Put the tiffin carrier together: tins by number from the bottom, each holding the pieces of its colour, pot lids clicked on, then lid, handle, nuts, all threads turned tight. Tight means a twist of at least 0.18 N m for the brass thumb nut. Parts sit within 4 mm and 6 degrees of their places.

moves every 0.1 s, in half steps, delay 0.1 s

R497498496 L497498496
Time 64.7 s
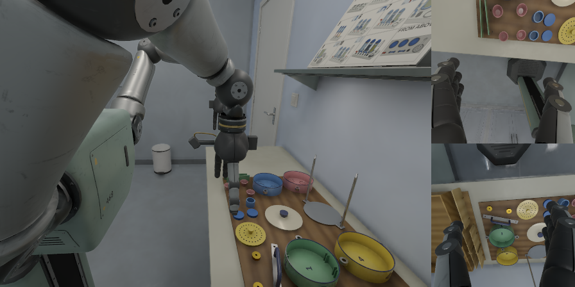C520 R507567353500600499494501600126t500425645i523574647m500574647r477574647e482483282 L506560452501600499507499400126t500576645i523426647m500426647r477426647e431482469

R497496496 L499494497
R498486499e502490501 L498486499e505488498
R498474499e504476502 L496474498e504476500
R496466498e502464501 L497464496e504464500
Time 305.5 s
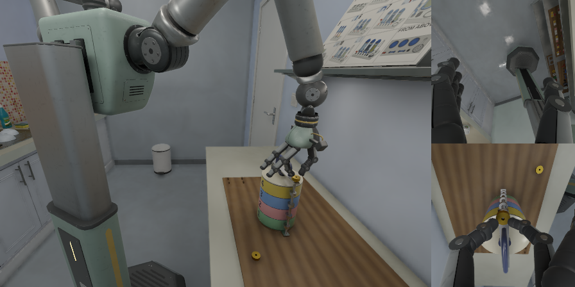C520 R562571383500600500407500463014t500483645i523602629m500515646r477602629e522434369 L368498549501600500590500456126t500576645i523426647m500426647r477426647e315420493

R499498497501388498500
R499500497500398500500
R496508498500436500500
R497514501500486500500
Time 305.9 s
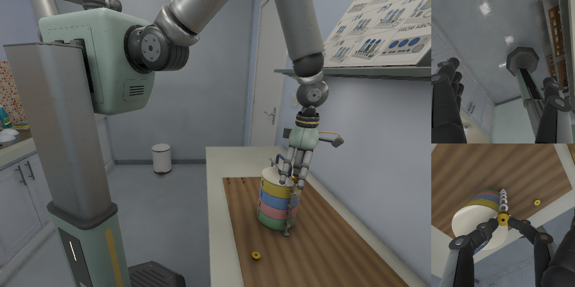C520 R562572383500600500454500411014t500483645i523602629m500515646r477602629e524433374 L368498549501600500590500456126t500576645i523426647m500426647r477426647e315420493

R498510499500544500500
R498504499501588498500
R496504498501608498500m500499501
R498504499502612501500
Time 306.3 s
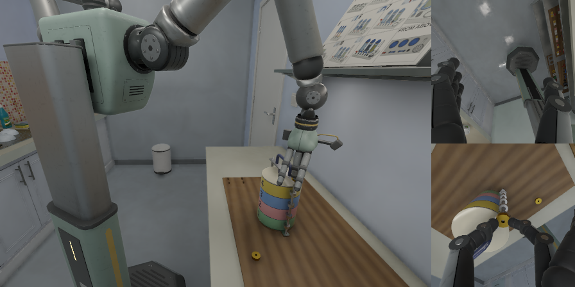C520 R562573383501600500427500431014t500484645i523602629m500515646r477602629e523435370 L368498549501600500590499456126t500576645i523426647m500426647r477426647e315420493

R498504499502612501500
R499504502502612501500t500501500
R499504502502612501500
R500504500502614501500
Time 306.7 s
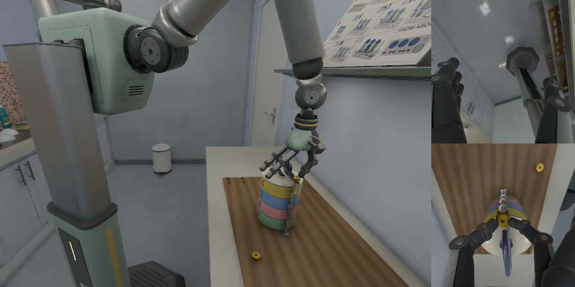C520 R562573383500600500400500497013t500484645i523602629m500515647r477602629e522437365 L368498549501600500590499456126t500576645i523426647m500426647r477426647e315420493

R500504500500614500500m500499500
R500502500500604500500
R500494500500564500500e497504492
R500488500500518500500m500498500
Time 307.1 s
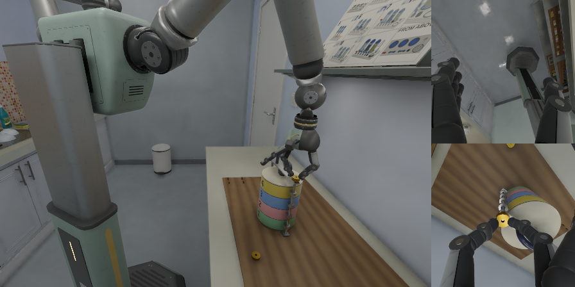C520 R561573383500600500434500575013t500484645i523602629m500515647r477602629e521440359 L368498549501600500590499456126t500576645i523426647m500426647r477426647e315420493

R498490499500460500500
R496494498500414500500m500500501
R496496498500394500500m500501500
R496498498500390500500
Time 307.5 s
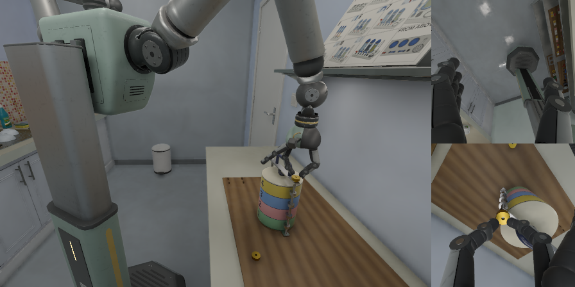C520 R562572383500600500415500553011t500484645i523602629m500513647r477602629e521438361 L368498549501600500590500456126t500576645i523426647m500426647r477426647e315420493

R497498496500390500500t500499500
R499498497499390497500
R499498497499390497500
R496500498500392500500
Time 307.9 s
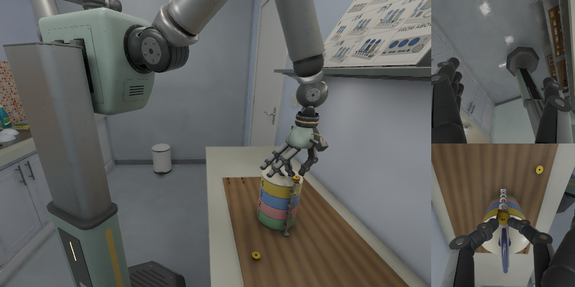C520 R562572383500600500407500462013t500484645i523602629m500514647r477602629e522434369 L368498549501600500590500456126t500576645i523426647m500426647r477426647e315420493

R496498498500390500500
R499500497500396500500
R498508499500436500500
R498514499501488498500
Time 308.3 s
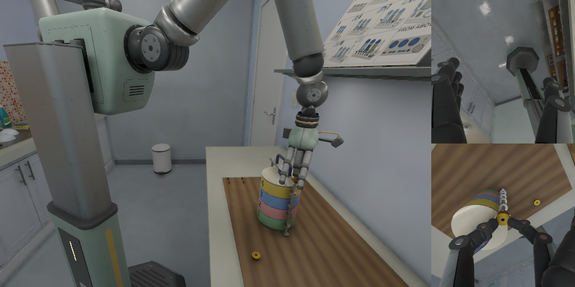C520 R562572383500600500455500411013t500483645i523602629m500514647r477602629e524433374 L368498549501600500590500456126t500576645i523426647m500426647r477426647e315420493

R496510498501544498500
R498506499502588501500
R497506501502608501500t500501500
R497506501502612501500m500501502e498514472
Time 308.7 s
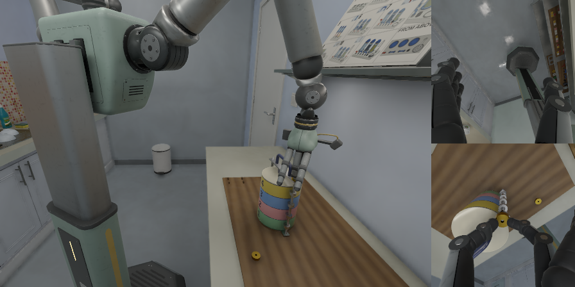C520 R562573383500600500435500424012t500483645i523602629m500514645r477602629e524434371 L368498549501600500590499456126t500576645i523426647m500426647r477426647e315420493

R499506502502612501500
R499506502502614501500
R499506502500612500500m500501502
R499506502500614500500m500502502
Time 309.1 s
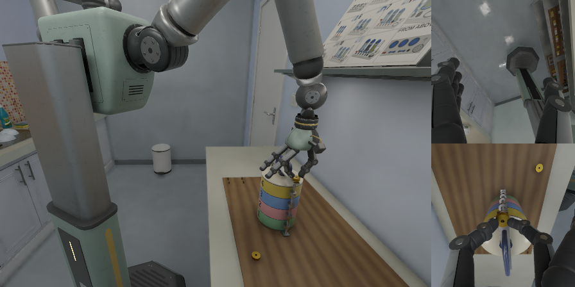C520 R561573383500600500400500497012t500484645i523602629m500514646r477602629e523437365 L368498549501600500590499456126t500576645i523426647m500426647r477426647e315420493

R502506501502612501500
R502506501503606499500
R502506501500566500500
R501506498500524500500m500503502
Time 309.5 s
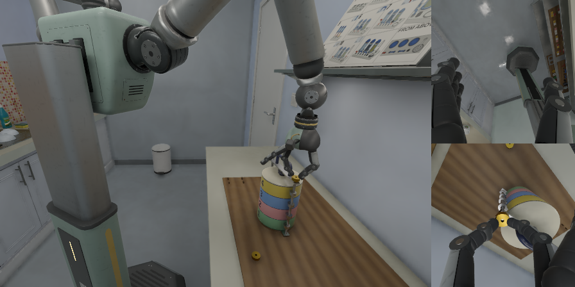C520 R561573383500600500434500575012t500484645i523602629m500514646r477602629e521441359 L368498549501600500590499456126t500576645i523426647m500426647r477426647e315420493

hold
hold
R501498498
R501490498500494500500
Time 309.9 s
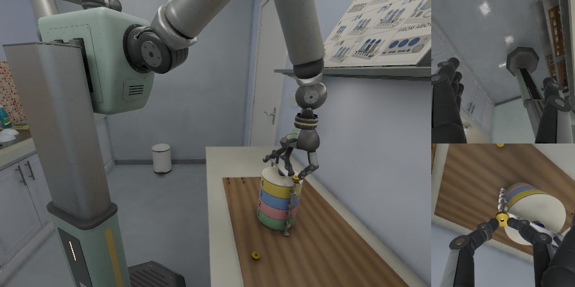C520 R562573384500600500437500578012t500484645i523602629m500514646r477602629e521441358 L368498549501600500590499456126t500576645i523426647m500426647r477426647e315420493

R498492499498454499500
R496494498498412499500m500499499
R495496497500394500500
R496496498501392498500
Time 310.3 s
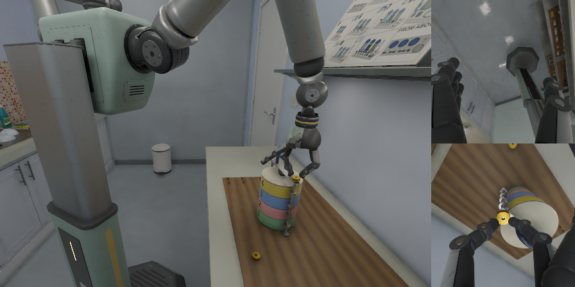C520 R562572383500600500415500552014t500484645i523602629m500516648r477602629e521438361 L368498549501600500590500456126t500576645i523426647m500426647r477426647e315420493

R496498498501390498500
R497498496498388499500
R497500496498390499500
R499500497500390500500
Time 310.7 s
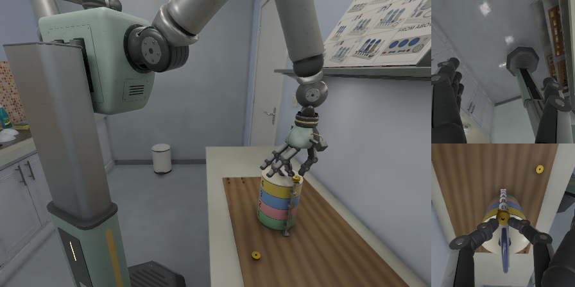C520 R562571383500600500407500462013t500484645i523602629m500515647r477602629e523434369 L368498549501600500590500456126t500576645i523426647m500426647r477426647e315420493

R499498497500390500500
R499498497501398498500
R496506498501438498500
R496514498500488500500
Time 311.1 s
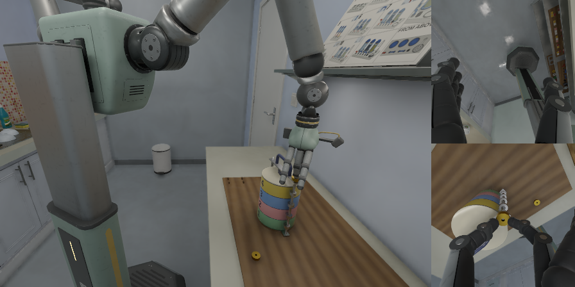C520 R562572383500600500455500411013t500484645i523602629m500515647r477602629e524433374 L368498549501600500590500456126t500576645i523426647m500426647r477426647e315420493

R496512498500544500500
R498504499500588500500e499512479
R497504501502608501500
R497506501502612501500
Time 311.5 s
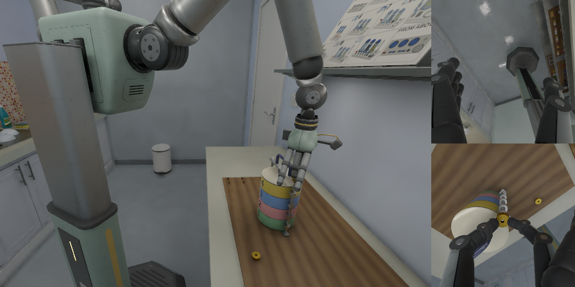C520 R562573383500600500427500432012t500484645i523602629m500514646r477602629e524435370 L368498549501600500590499456126t500576645i523426647m500426647r477426647e315420493

R497504501502610501500t500499500
R499504502500612500500
R499504502500614500500
R500504500502614501500
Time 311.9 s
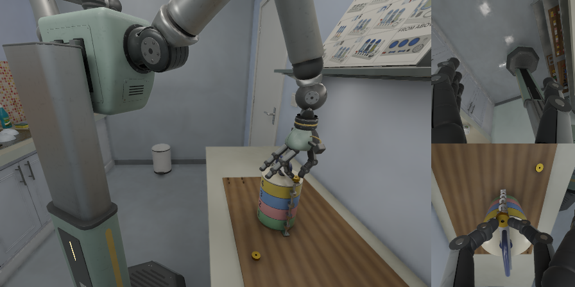C520 R561573383500600500400500507013t500484645i523602629m500515646r477602629e522438363 L368498549501600500590499456126t500576645i523426647m500426647r477426647e315420493

R502504501502614501500
R500502500500604500500
R498494499500564500500m500499500
R499486497500516500500
